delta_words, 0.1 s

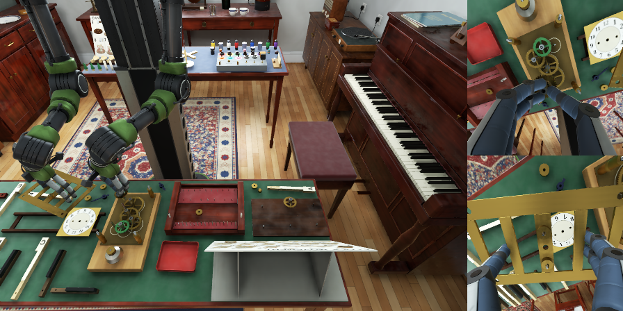R -634 706 531, 0 100 0, 92 0 -39, 109, tips 0 -63 146, 12 63 147, -12 63 147. L -392 663 504, 5 100 -3, -90 5 44, 1, tips 0 11 145, 12 -7 147, -12 -7 146. Base. Camera 1655, -1 71 71, 100 1 0

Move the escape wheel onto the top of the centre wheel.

R up 2 close 15t500534501i500473502m500472502 L left 7 down 5 near 12 close 1t500497498i500504498m500502499 B500500500
